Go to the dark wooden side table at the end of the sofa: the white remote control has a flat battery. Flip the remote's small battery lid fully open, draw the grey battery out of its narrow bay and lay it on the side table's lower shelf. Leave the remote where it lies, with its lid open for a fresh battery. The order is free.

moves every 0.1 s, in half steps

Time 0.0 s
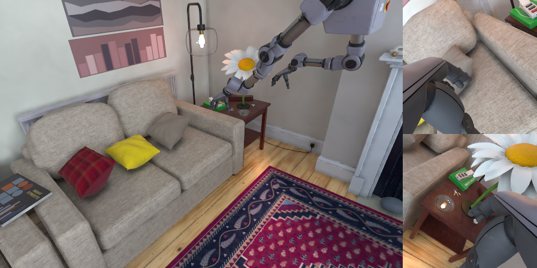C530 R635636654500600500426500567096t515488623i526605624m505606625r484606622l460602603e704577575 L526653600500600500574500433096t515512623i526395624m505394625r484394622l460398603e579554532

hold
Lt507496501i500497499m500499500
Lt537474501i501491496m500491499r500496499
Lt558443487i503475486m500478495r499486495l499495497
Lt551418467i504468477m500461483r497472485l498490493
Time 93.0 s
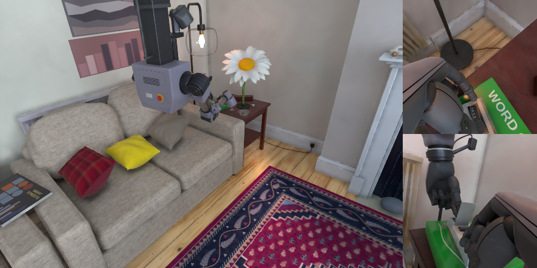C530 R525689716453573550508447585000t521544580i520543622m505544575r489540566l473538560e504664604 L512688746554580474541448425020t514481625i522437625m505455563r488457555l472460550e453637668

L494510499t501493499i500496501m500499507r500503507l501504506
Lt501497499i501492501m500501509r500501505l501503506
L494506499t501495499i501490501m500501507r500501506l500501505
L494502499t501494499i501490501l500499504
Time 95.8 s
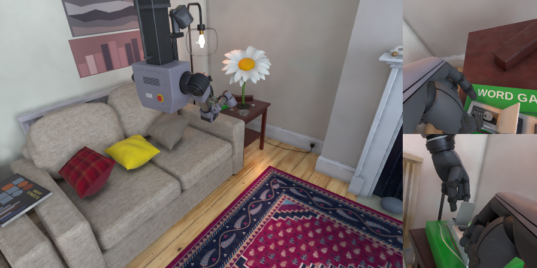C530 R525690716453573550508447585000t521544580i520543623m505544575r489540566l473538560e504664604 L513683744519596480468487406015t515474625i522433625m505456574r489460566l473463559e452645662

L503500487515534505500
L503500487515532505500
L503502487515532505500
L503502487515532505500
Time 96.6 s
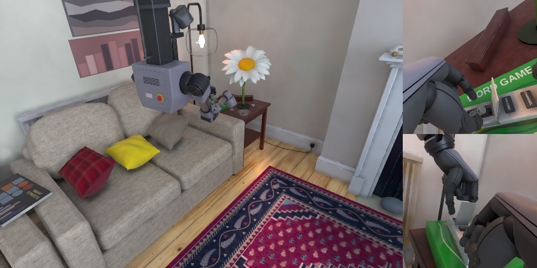C530 R525690716453573550508447585000t521544580i520543623m505544575r489540566l473538560e504664604 L515684741506600497428502430014t515474625i522434625m505456574r489460566l473463559e451649659

L500520492507516502500
L499520494502508501500
L497516495
L497512497
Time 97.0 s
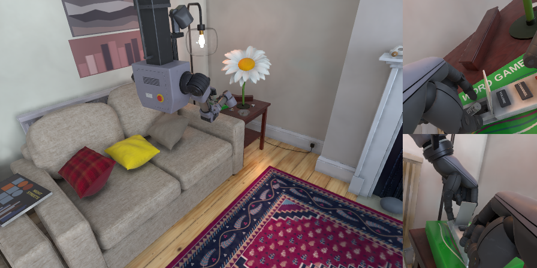C530 R525690716453573550508447585000t521544580i520543623m505544575r489540566l473538560e504664604 L515688740505600498424503434013t515474625i522434625m505456574r489460566l473463559e450650658

L497508497
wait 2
Lt500499500
Lt500495500i500503500
L499504494t500494500i499504500
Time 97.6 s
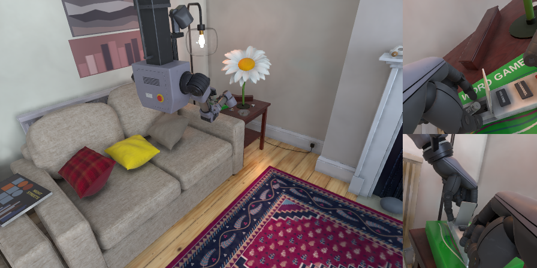C530 R525690716453573550508447585000t521544580i520543623m505544575r489540566l473538560e504664604 L515688740505600498425503434012t515472625i522435625m505456574r489460566l473463559e450650658

Lt500494500
Lt500495500i499504500
Lt500495500i499504500
Lt500495500i499504500
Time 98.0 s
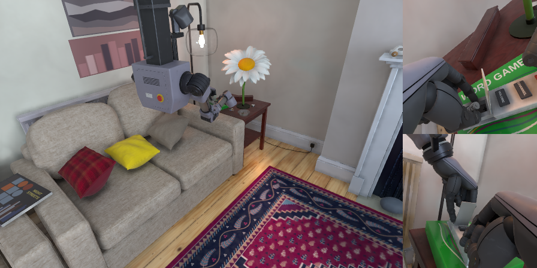C530 R525690716453573550508447585000t521544580i520543623m505544575r489540566l473538560e504664604 L515688740505600498425503434003t515466625i522440626m505456574r489460566l473463559e450650658

Lt500495500i499505500
Lt500498499i500501499
Lt501491497i499508497m500500499r500500499l500500499
Lt502483493i499515493m500500497r500500497l500500497
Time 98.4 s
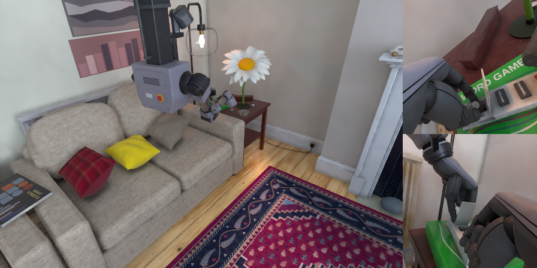C530 R525690716453573550508447585000t521544580i520543623m505544575r489540566l473538560e504664604 L515689740505600498425503434000t515463624i521442625m505456574r489460565l473463559e450650658

Lt503478491i499520491
Lm500500497r500500497
Lt503480492i498520491m500500497r500500497l500500498
Lt504481492m500500497l500500498
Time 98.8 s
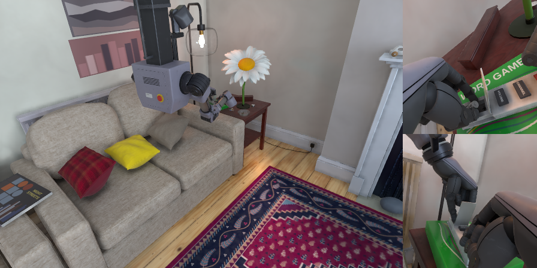C530 R525690716453573550508447585000t521544580i520544623m505544575r489540566l473538560e504664604 L515689740505600498425503434000t514462624i521442625m505456570r489460561l473463556e450650658

Lm500500497r500500497l500500498
L501496496m500500497l500499498
L502492491m500500497r500499497l500499498
L504490489
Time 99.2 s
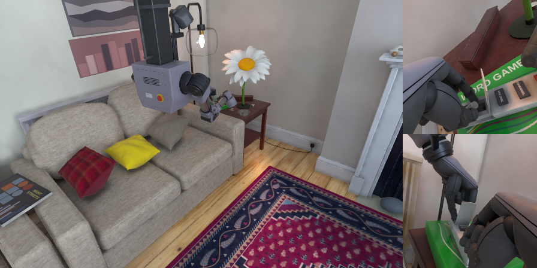C530 R525689716453573550508447585000t521544580i520543623m505544575r489540566l473538560e504664604 L515688739505600498425503434000t512461623i521442625m505456566r488459558l473462553e451650658

L503490487t506481493m500500497r500499498l500499498
L504488489
L504486491
L502484491t507482493m500499499r500499499l500499499
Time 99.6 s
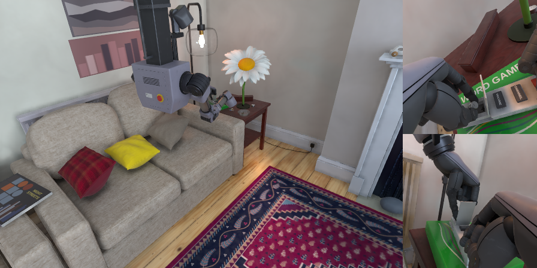C530 R525690716453573550508447585000t521544580i520544623m505544575r489540566l473538560e504664604 L516685738505600498425503434000t512461623i521442625m505456564r488458557l472461552e451650657

L501480494
L495482497500500500500
L494478501
L493474504
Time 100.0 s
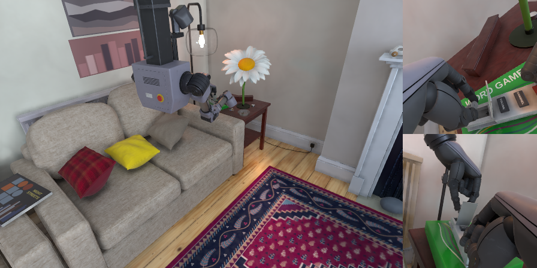C530 R525690716453573550508447585000t521544580i520544623m505544575r489540566l473538560e504664604 L516680739506600499425503434000t512461624i521442625m505455563r488457556l472460551e452649657

L493472506
L492484502
Lt508481493
hold
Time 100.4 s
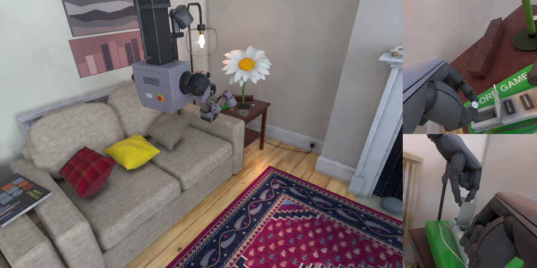C530 R525690716453573550508447585000t521544580i520544623m505544575r489540566l473538560e504664604 L515677740506600499425503434000t513461624i521442625m505455563r488457556l472460551e452648659

hold
hold
hold
R494524493 L495498503
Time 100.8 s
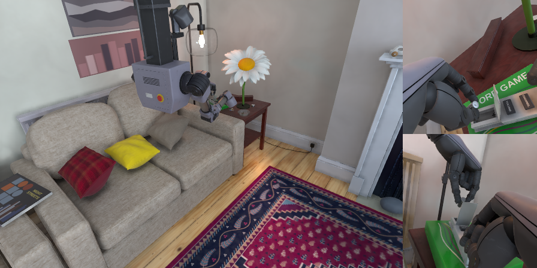C530 R525690716453573550508447585000t521544580i520544623m505544575r489540566l473538560e504664604 L515677740505600498425503434000t514462624i521442625m505455563r488457556l472460551e452648659

R495518495 L490494509
R497510497 L483490506
R497504495 L479488497
R498496490 L471490482
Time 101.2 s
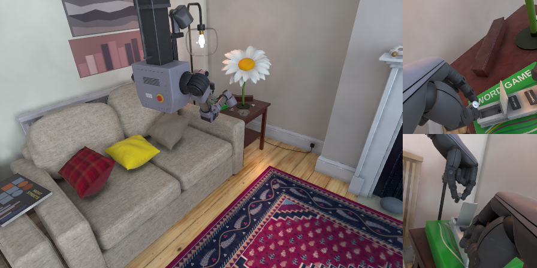C530 R525689716453574549508449585000t521544580i520539621m505544575r489540566l473538560e504663604 L511674741506600499425503434000t514462624i521442625m505455563r488457556l472460551e451648660

R498488484 L464492472
R498484467i500503502 L463492466
R499486451i501509505 L463488468
R498494441i501509505 L463488468
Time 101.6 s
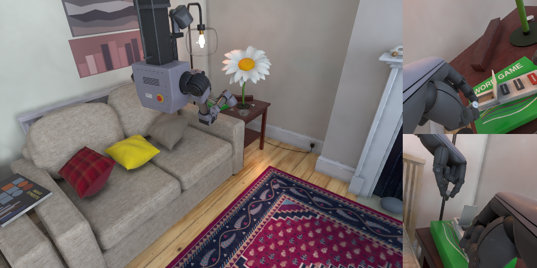C530 R525686708453574549508449586000t521544580i520543623m505544575r489540566l473538560e501667600 L503672734506600499425503434000t514462624i521442625m505455563r488457556l472460551e448655655

R499494434i500506503 L461490466
R500492432 L463490466
R500490432 L465490467
R500488430 L464490470
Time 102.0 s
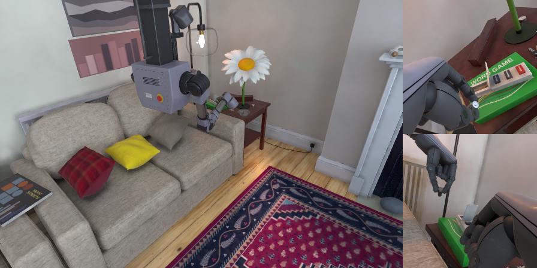C530 R525684693453574549508449586000t521544580i520547624m505544575r489540566l473538560e498673589 L496670726506600499425504434000t514462624i521442625m505455563r488457556l472460551e445660649

R499488428 L466490471
R499488428 L479494480
R501488434
R501492461
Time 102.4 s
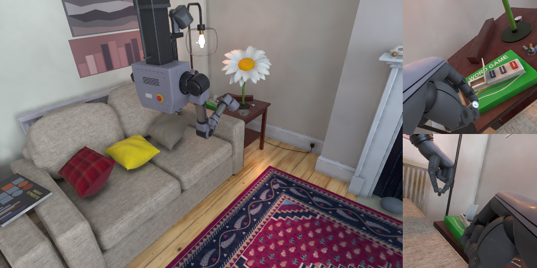C530 R525681678454574549508449586000t521544580i520547624m505544575r489540566l473538560e497678576 L492669723506600498425503434000t514462624i521442625m505455563r488457556l472460551e444662646

hold
hold
L499500502
hold
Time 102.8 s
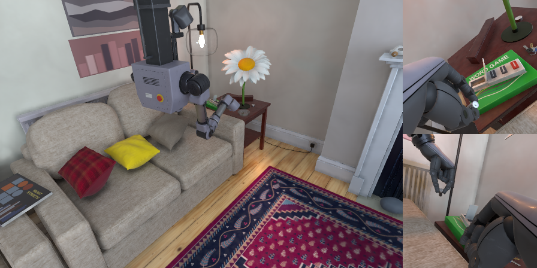C530 R525681678453574548508449586000t521544580i520547624m505544575r489540566l473538560e497678574 L492669723505600498425503434000t514462624i521442625m505455563r488457556l472460551e444662646

hold
L502500501
R502502500 L503498503
hold
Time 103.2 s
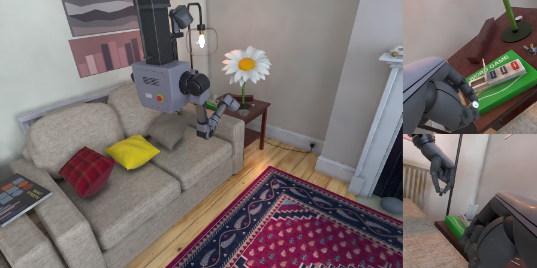C530 R525682678453574548508449586000t521544580i520547624m505544575r489540566l473538560e497678574 L492668723505600498425503434000t514462624i521442625m505455563r488457556l472460551e444662647

hold
hold
B500499500
B498495500
B496489500
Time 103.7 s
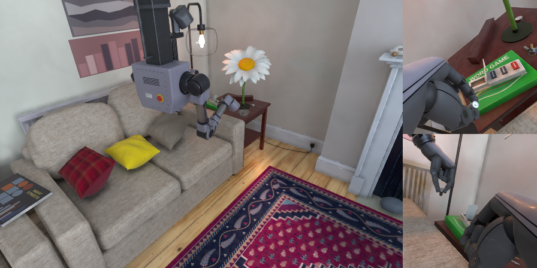C530 R525682678453574549508449586000t521544580i520547624m505544575r489540566l473538560e498678573 L492668723505600498425503434000t514462624i521442625m505455563r488457556l472460551e444662646

B494482501
B492475501
B489469501
B487464502
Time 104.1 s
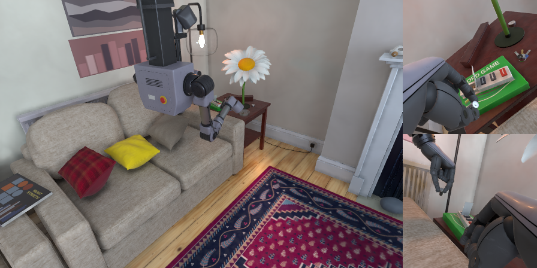C530 R532682670453574548508449586000t521544580i520547624m505544575r489540566l473538560e504678565 L498668715505600498425503434000t514462624i521442625m505455563r488457556l472460551e450662638

B486459502
B485454502
B482449502
B481445502
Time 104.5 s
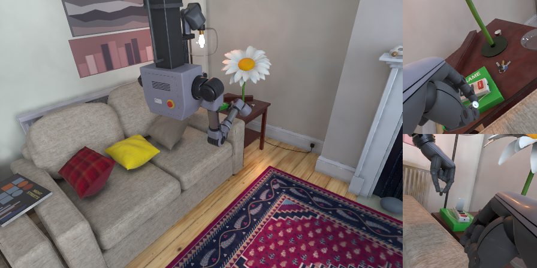C530 R543682654453574548507449586000t521544580i520547624m505544575r489540566l473538560e516678549 L510668699505600499425503434000t514462624i521442625m505455563r488457556l472460551e462662621

B480441502
R500500498 Lt507480492i498521490 B479438503
B478435503
B477434503
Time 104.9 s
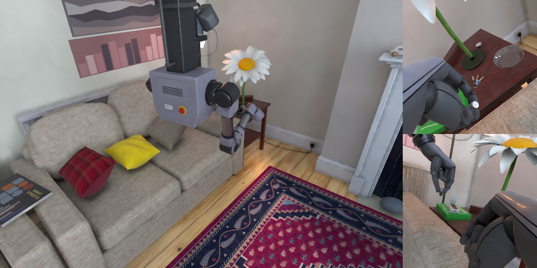C530 R559682632452574548506449586000t521544580i520547624m505544575r489540566l473538560e533678528 L526668677505600498426503433000t515462624i521442625m505455563r488457556l472460551e479662599

B476431503
B476430503
Lt505483493i498518492 B476430503
Lt505489496i499512495m500500499 B476431503
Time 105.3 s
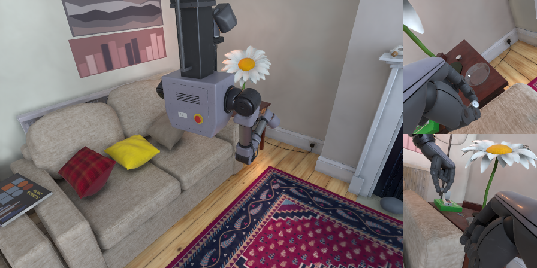C530 R578682607452574547506449586000t521544580i520547624m505544575r489540566l473538560e553678503 L544669652505600498426503432000t516462624i521443625m505455563r488457556l472460551e498662574

Lt504492498i499509497 B477431503
Lt503491497 B477432503
B478435503
Lt501489497 B478438502
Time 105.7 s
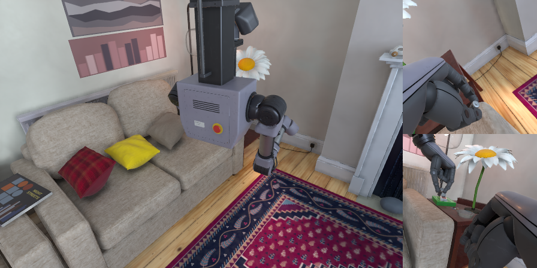C530 R597682584451574547505449586000t521544580i520547624m505544575r489540566l473538560e572678480 L562669628506600498427503432000t518464625i521442625m505455562r488457556l472460551e516662550

B479441502
B481444502
B483448503
B484452502
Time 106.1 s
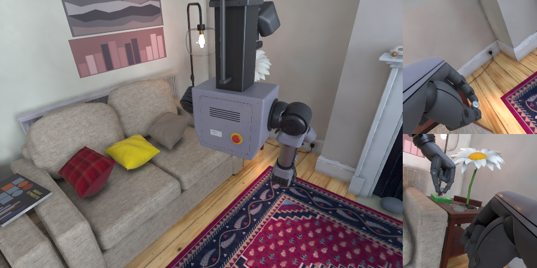C530 R612682565451574546504449586000t521544580i520547624m505544575r489540566l473538560e588678460 L577669609505600498427503431000t517463625i521442625m505455562r488457556l472460551e532662530

B485457502
B487463501
B489469501
B491474501
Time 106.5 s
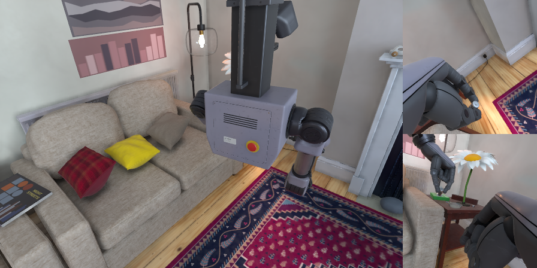C530 R622682551451574546504449586000t521544580i520547624m505544575r489540566l473538560e599678447 L587669595505600499428503431000t517463625i521442625m505455562r488457556l472460551e543662517

Lt501490497 B494481501
B496488501
B498494501
hold
